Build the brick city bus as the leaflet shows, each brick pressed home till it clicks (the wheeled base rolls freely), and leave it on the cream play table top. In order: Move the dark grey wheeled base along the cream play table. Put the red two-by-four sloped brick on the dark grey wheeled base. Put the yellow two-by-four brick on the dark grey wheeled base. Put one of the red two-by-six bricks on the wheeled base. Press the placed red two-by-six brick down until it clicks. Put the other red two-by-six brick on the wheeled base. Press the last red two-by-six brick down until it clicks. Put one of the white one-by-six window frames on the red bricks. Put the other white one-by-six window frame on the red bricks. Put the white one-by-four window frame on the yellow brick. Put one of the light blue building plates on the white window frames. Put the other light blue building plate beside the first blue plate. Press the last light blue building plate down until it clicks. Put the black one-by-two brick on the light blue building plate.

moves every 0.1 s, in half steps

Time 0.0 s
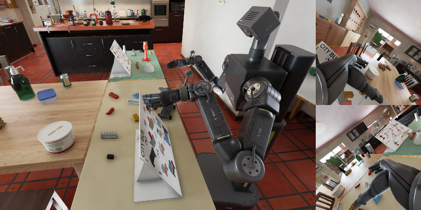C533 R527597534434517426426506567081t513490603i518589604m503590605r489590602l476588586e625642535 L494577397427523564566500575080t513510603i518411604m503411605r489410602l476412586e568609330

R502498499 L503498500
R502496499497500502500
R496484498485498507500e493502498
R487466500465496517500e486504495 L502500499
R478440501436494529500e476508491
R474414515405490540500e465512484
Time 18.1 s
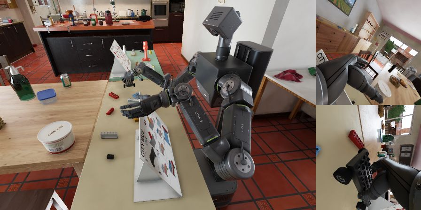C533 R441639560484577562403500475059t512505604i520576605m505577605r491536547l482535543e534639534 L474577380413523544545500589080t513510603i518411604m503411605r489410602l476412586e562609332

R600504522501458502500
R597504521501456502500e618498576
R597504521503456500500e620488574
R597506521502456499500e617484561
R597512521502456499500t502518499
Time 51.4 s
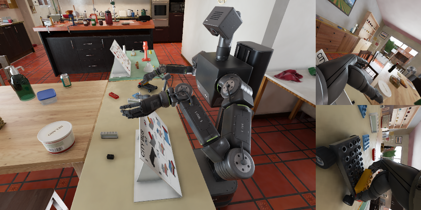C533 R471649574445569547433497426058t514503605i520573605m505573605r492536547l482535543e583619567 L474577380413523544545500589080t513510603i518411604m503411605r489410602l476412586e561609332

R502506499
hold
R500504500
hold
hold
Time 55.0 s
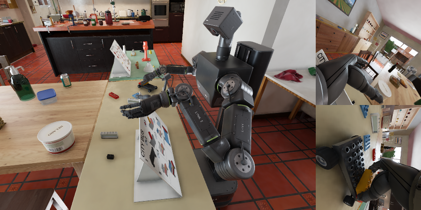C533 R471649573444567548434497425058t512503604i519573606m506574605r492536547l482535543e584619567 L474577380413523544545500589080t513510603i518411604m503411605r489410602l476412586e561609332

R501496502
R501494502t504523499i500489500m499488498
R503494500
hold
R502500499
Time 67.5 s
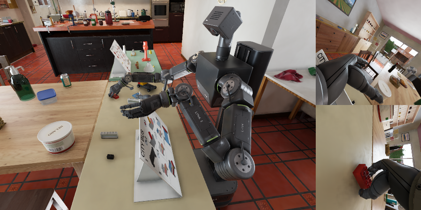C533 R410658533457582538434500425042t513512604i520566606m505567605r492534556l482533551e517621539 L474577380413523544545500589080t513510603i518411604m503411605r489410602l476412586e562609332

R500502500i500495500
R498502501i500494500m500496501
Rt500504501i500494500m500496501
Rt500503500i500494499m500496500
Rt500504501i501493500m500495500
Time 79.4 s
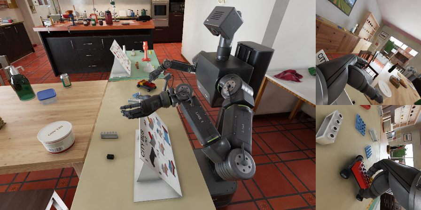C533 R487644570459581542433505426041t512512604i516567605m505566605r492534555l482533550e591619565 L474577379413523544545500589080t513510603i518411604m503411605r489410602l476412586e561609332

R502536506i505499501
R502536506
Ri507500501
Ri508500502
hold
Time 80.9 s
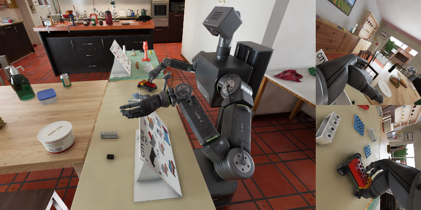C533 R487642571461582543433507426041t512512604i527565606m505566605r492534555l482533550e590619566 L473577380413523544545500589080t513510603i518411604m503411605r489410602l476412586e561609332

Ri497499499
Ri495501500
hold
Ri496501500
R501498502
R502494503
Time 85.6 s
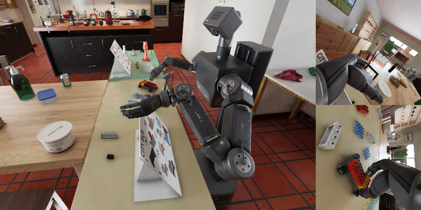C533 R491639569461582543433507426041t512513604i520566605m505566605r492534555l482533550e593618565 L474577380413523544545500589080t513510603i518411604m503411605r489410602l476412586e561609332

R516514475
R512516483
R507514490
R504510495
R503510498
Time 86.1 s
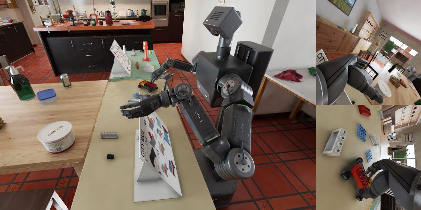C533 R493642566461582543434507426041t512513604i520566605m505566605r492534555l482533550e595620563 L474577380413523544545500589080t513510603i518411604m503411605r489410602l476412586e561609332

R502514499
R502518499
R503518500
R503520500
R501524502i502501501
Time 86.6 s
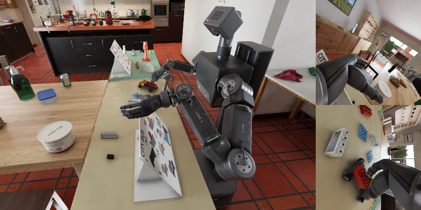C533 R493644566460581542434506425040t512513604i518565604m505566605r492534555l482533550e596621562 L474577379413523544545500589080t513510603i518411604m503411605r489410602l476412586e561609332

R501530504i502502501
R501532504i503502502
R502532506i505503502
Ri506504502
Ri507505502
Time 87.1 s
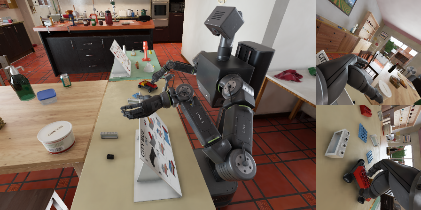C533 R493644565458581542434504425040t512513604i515563604m505566605r492534555l482533550e596622561 L474577379413522544545500589080t513510603i518411604m503411605r489410602l476412586e561609332

Ri508505502
R499524508i509506502
R499516508i510506502
R499510508i510506502
R498504507i510506501
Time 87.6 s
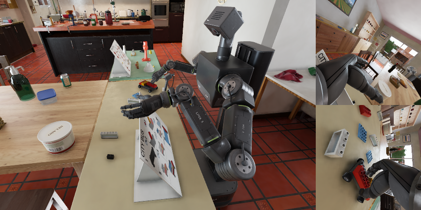C533 R493644565459581541433504425040t512513604i519565606m505566605r492534555l482533550e596621561 L474577379413523544545500589080t513510603i518411604m503411605r489410602l476412586e561609332

R498500507
R499496506
R499490506i505505500
R500488503i505504500
R500488500i502503500
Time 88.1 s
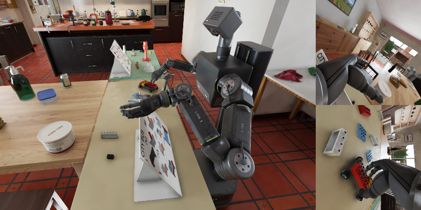C533 R493642566461582542434507426043t512513604i527570606m505566605r492534555l482533550e595620563 L473577380413523544545500589080t513510603i518411604m503411605r489410602l476412586e561609332

Ri497499500
Ri494496500
hold
Ri496497499
hold
R503496500i499500500
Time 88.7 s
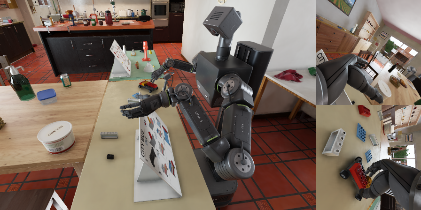C533 R493641566461582543434507426041t512513604i520566605m505566605r492534555l482533550e595620563 L473577380413523544545500589080t513510603i518411604m503411605r489410602l476412586e561609332

R502492503
R500490510
R496490521
R492492529
R490498533500502500500
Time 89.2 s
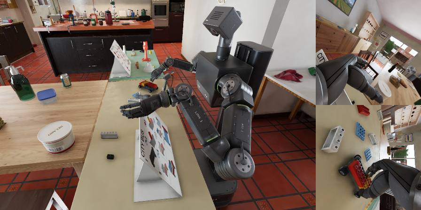C533 R492640569461582542434507425041t512513604i520566606m505566605r492534555l482533550e594619564 L474577380413523544545500589080t513510603i518411604m503411605r489410602l476412586e561609332

R492504532
R494510525
R497512515
R499510508
R501510504
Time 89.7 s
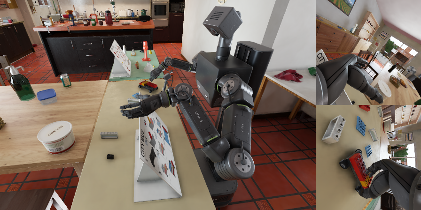C533 R490641574461582543433507426041t512513604i520566606m505566605r492534555l482533550e592619565 L473577380413523544545500589080t513510603i518411604m503411605r489410602l476412586e561609332

R501512502
R503516500
R503516500
R502518499
R503522500
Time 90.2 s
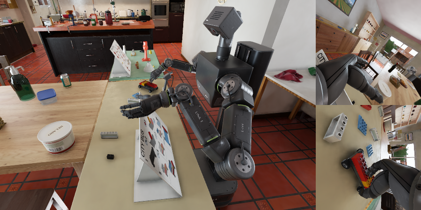C533 R490643574461581543433506426041t512513604i518566605m505566605r492534555l482533550e593619564 L474577379413523544545500589080t513510603i518411604m503411605r489410602l476412586e561609332

R501526502502500499500
R502530503
R501532504i503503501
hold
Ri505505501
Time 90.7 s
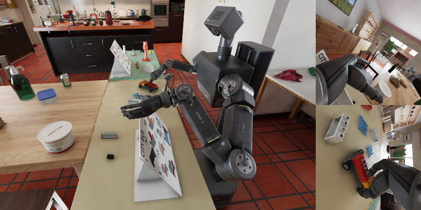C533 R490644573459581543433505426039t512513604i515563604m505566605r492534555l482533550e593620563 L474577379413522544545500589080t513510603i518411604m503411605r489410602l476412586e561609332

Ri507505501
R500524507i507506502
R500518507i508506502
R500510507i509506502
R498504507i509507502
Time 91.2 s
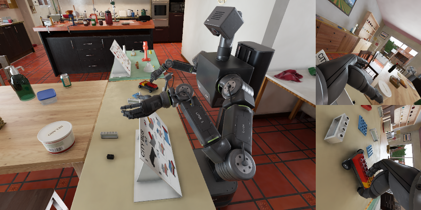C533 R491644573459581542433505426040t512513604i517564604m505566605r492534555l482533550e593620563 L474577379413523544545500589080t513510603i518411604m503411605r489410602l476412586e561609332

R499500506
R498496504i508506501
R500492503i507506501
R501488502
R501486502
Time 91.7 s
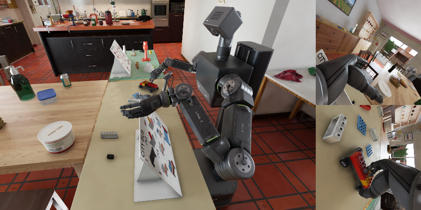C533 R490642574461582543433507426042t512513604i526569606m505566605r492534555l482533550e593619564 L474577380413523544545500589080t513510603i518411604m503411605r489410602l476412586e561609332

Ri499501500
Ri494496499
Ri494496499
Ri495497499
hold
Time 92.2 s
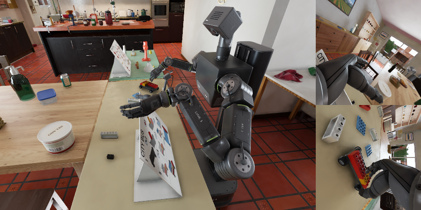C533 R490641574461581543433507426041t512513604i520567605m505566605r492534555l482533550e592619565 L474577380413523544545500589080t513510603i518411604m503411605r489410602l476412586e561609332

R502498499i499499500
R502488499
R503474498
R504452492502494499500
R504432482502488499500
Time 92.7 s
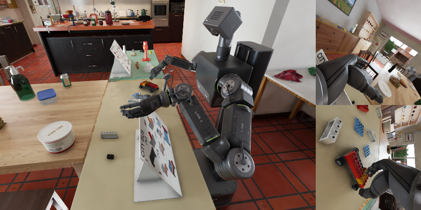C533 R490636573461581543434508425041t512513604i520566605m505566605r492534555l482533550e592618566 L473577380413523544545500589080t513510603i518411604m503411605r489410602l476412586e561609332

R507420457504478495500
R509420433505470494500e487450533
R512434410505462494500e488440534
R512450400505458494500
R514466396506456491500
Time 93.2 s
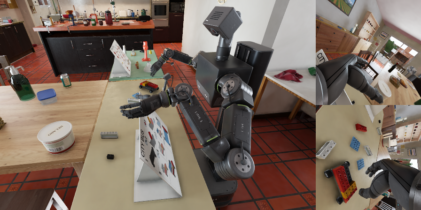C533 R492622558455582536454513412041t512513604i520566605m505566605r492534555l482533550e589609571 L474577380413523544545500589080t513510603i518411604m503411605r489410602l476412586e561609332

R513478399506456491500
R512486400506454491500
R511492403506454491500
R511496403506452491500
R511500406506452491500e450458520
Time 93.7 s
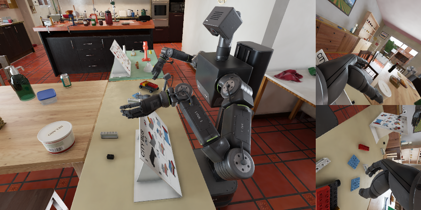C533 R494620537451583525485520403041t512513604i520566605m505566605r492534555l482533550e581603576 L474577380413523544545500589080t513510603i518411604m503411605r489410602l476412586e561609332

R509506407506452491500e446452521
R509510407506452491500e439446519
R508514408506452491500e432448517
R508516408506452491500
R508518408506454491500
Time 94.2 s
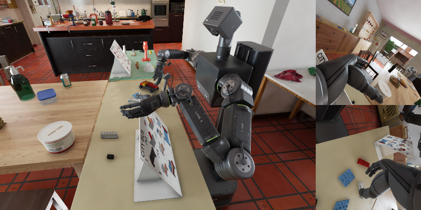C533 R495622518450586512520525405041t512513604i520566605m505566605r492534555l482533550e568592579 L474577380413523544545500589080t513510603i518411604m503411605r489410602l476412586e561609332

R507522407506454491500
R505528405506454491500
R503536405506454491500
R503546405504456492500
R501554406504458492500e363390433
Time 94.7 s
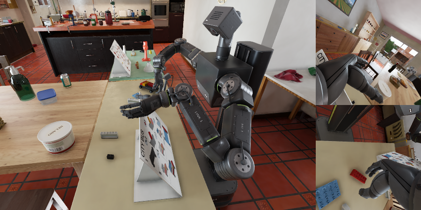C533 R496629498454589501550527418041t512513604i520566605m505566605r492534555l482533550e545571576 L473577380413523544545500589080t513510603i518411604m503411605r489410602l476412586e561609332

R497564414504462492500e364406418
R493570425504466495500e373426406
R490570444502472496500e396452413
R490564464500480497500e422476431
R491550482500488500500e448490452
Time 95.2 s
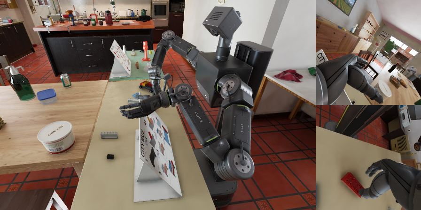C533 R494642485458591494567526430041t512513604i520566605m505566605r492534555l482533550e521556559 L473578379413523544545500589080t513510603i518411604m503411605r489410602l476412586e561609332

R492536493500494500500e468496472
Re483498485
hold
R500502500
hold
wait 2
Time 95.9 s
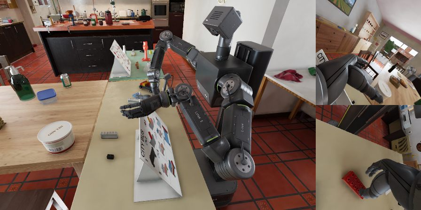C533 R493647484458591493569526432041t512513604i520566605m505566605r492534555l482533550e517556555 L474578380413523544545500589080t513510603i518411604m503411605r489410602l476412586e562609332

R500504500t500501500i500499500
R497510500499500498500t501509499i500496499m500496499r500500499l500500499
R493520500496500498500t500502500i500498500m500498500r500499500l500499500e490512493
R487528500495500496500t500507499i500496500m500496500r500500499e484514489
R486534501495500496500t501515497i499492499m500492499r500500498l500500498e481520485
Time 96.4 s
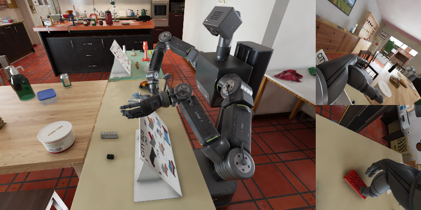C533 R491650484460591491569524432032t513518604i520562605m505563605r492534555l482532550e516557554 L474578380413523544545500589080t513510603i518411604m503411605r489410602l476412586e562609332

R484534499t500498500i500499500m500499500r500500501l501500500e481524489
R489532499i500502500r500500501e484526492
R490526497m500504501l500500501e486520491
R493518498e488512491
R496512498e491506492
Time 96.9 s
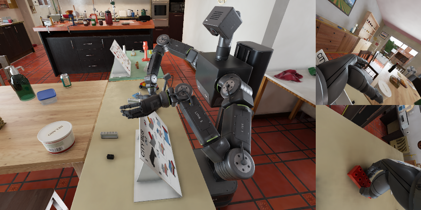C533 R489656484461591490569522431035t513516604i520563605m505563605r492534555l482533550e512562552 L474577380413523544545500589080t513510603i518411604m503411605r489410602l476412586e562609332

Re494500492
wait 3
Ri501501501
hold
hold
R503500500501500502500i501502500
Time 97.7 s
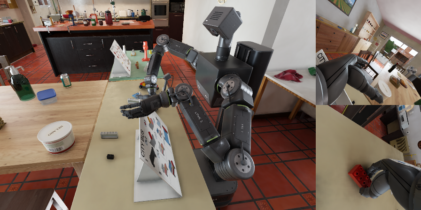C533 R489657483461591490569522431035t513515604i520562605m505563605r492534555l482533550e512561551 L474577379413523544545500589080t513510603i518411604m503411605r489410602l476412586e561609332

R503500500502500503500
R503500498504498505500
hold
R503500498504500502500i500503501
hold
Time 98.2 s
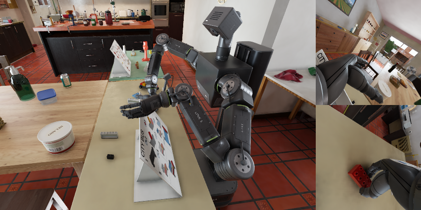C533 R489656483459591492569525432034t513515604i520561605m505563605r492534555l482533550e511559550 L474577380413523544545500589080t513510603i518411604m503411605r489410602l476412586e561609332

R503500500501500502500
hold
Ri500505500
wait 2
R503502498t500505500i500497500m500495500
hold
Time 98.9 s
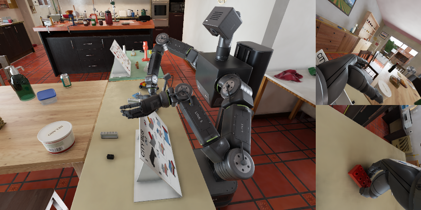C533 R489656483458591492569526432034t513516604i519562605m505562605r492534555l482533550e511559549 L474578380413523544545500589080t513510603i518411604m503411605r489410602l476412586e561609332

Ri500496500m500495500
R502500499t500501500i501500500m500499500
Rt500506499i500498500m500498499r500500499
Rt501512497i500496499m500495498r500500498l501500498
Rt501516497i499494499m500494498r500500497
Rm500494498
